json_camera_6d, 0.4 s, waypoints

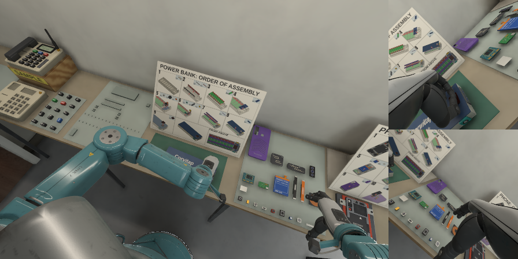R 350 262 578, -5 51 86, 33 -80 50, 96, tips 15 -12 123, 21 106 124, 4 106 125. L 58 173 760, -3 51 86, -39 79 -48, 0, tips 17 -40 104, 20 -50 106, 6 -44 65. Base. Camera 1620, 5 -52 -86
{"right": {"position": [0.350, 0.262, 0.578], "rotation": [-0.943, -0.306, 0.133, 0.330, -0.802, 0.498], "gripper": 0.096, "thumb": [0.015, -0.012, 0.123], "index": [0.021, 0.106, 0.124], "middle": [0.004, 0.106, 0.125]}, "left": {"position": [0.058, 0.173, 0.760], "rotation": [0.919, 0.353, -0.174, -0.392, 0.787, -0.476], "gripper": 0.000, "thumb": [0.017, -0.040, 0.104], "index": [0.020, -0.050, 0.106], "middle": [0.006, -0.044, 0.065]}, "base": [0.000, 0.000, 0.000]}

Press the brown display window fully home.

{"right": {"position": [0.351, 0.261, 0.579], "rotation": [-0.943, -0.306, 0.132, 0.330, -0.801, 0.500], "gripper": 0.096, "thumb": [0.015, -0.012, 0.123], "index": [0.021, 0.106, 0.124], "middle": [0.004, 0.106, 0.125]}, "left": {"position": [0.056, 0.172, 0.762], "rotation": [0.921, 0.357, -0.159, -0.387, 0.781, -0.490], "gripper": 0.000, "thumb": [0.020, -0.059, 0.093], "index": [0.023, -0.034, 0.095], "middle": [0.006, -0.045, 0.063]}, "base": [0.000, 0.000, 0.000]}
